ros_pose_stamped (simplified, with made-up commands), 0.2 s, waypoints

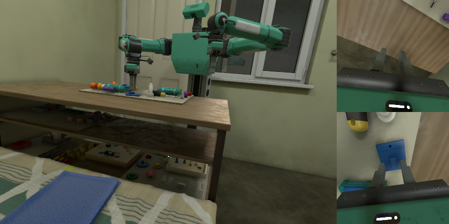R 699 -50 812, 1 0 -100, 88 47 0, 34. L 599 339 930, -1 0 -100, -87 -50 1, 30. Camera 1447 623 921, -84 -49 -23, -52 85 8
right_pose: {position: {x: 0.6989, y: -0.0498, z: 0.8124}, orientation: {x: 0.514, y: 0.858, z: 0.000, w: 0.003}}
right_gripper: {position: 0.0341}
left_pose: {position: {x: 0.5988, y: 0.3394, z: 0.9301}, orientation: {x: 0.866, y: -0.500, z: -0.004, w: 0.004}}
left_gripper: {position: 0.0300}

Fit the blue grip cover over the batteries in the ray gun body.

right_pose: {position: {x: 0.6990, y: -0.0499, z: 0.7953}, orientation: {x: 0.514, y: 0.858, z: -0.001, w: 0.003}}
left_pose: {position: {x: 0.5990, y: 0.3395, z: 0.9302}, orientation: {x: 0.866, y: -0.499, z: -0.004, w: 0.004}}
